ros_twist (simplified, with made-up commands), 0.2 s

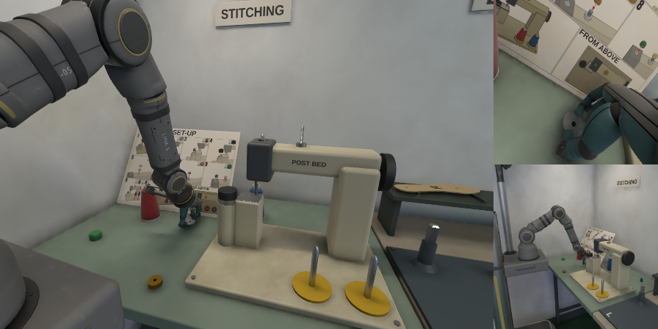R 541 51 4, 2 14 -99, 99 -13 0, 16, tips 14 17 91, 14 55 92, 5 37 54. Base. Camera 12 -315 367, 91 32 -27, 34 -94 2

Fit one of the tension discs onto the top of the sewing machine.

twist: {linear: {x: 0.002, y: -0.025, z: 0.140}, angular: {x: 0.00, y: 0.00, z: 0.02}}
gripper: {position: 0.001}
thumb: {thumb_x: 0.000, thumb_y: 0.000, thumb_z: 0.000}
index: {index_x: 0.000, index_y: 0.000, index_z: 0.000}
middle: {middle_x: 0.000, middle_y: 0.000, middle_z: 0.000}
cmd_vel: {linear: {x: 0.000, y: 0.000}, angular: {z: 0.00}}
